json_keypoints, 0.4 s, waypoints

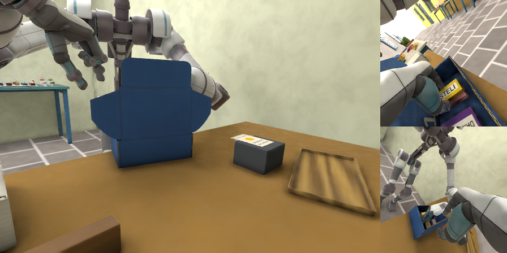R 730 -156 257, -6 34 -94, -70 66 28, 23, tips 21 28 153, 22 88 155, 9 55 93. L 646 -24 49, 16 0 -99, -5 100 -1, 21, tips 22 -30 153, 23 -85 154, 9 -56 79. Base. Camera 1323 -150 276, -89 40 -24, 40 92 4
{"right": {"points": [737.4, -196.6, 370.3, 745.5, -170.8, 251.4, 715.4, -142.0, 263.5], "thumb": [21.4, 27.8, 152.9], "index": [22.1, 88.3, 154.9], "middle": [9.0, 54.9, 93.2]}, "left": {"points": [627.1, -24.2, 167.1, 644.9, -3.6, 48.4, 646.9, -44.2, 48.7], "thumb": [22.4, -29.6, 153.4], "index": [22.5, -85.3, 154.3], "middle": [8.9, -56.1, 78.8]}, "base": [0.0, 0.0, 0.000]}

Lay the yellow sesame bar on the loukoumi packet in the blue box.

{"right": {"points": [737.3, -196.7, 370.2, 745.3, -170.7, 251.3, 715.3, -142.1, 263.4], "thumb": [21.2, 28.0, 153.0], "index": [22.0, 87.7, 154.9], "middle": [8.9, 54.9, 93.3]}, "left": {"points": [625.9, -23.6, 165.4, 644.3, -10.6, 46.8, 645.5, -36.1, 47.0], "thumb": [22.8, -32.2, 152.9], "index": [23.0, -82.3, 153.9], "middle": [8.9, -56.2, 78.9]}, "base": [0.0, -0.1, 0.000]}
